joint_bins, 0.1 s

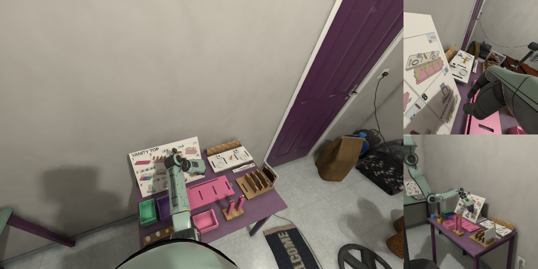R joints 10 17 86 -38 -91 89, 614 -219 128, 20 -5 -98, -17 -99 1, 6, tips 19 38 149, 21 74 150, 8 52 90, -13 48 80. Torso joints 730. Base. Head -23 43. Camera 106 -32 955, 67 -29 -69, -40 -92 0

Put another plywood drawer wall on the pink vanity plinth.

136 126 131 129 130 119 13 128 128 128 128 128 128 128 128 128 128 128 128 128 128 128 128 128 128
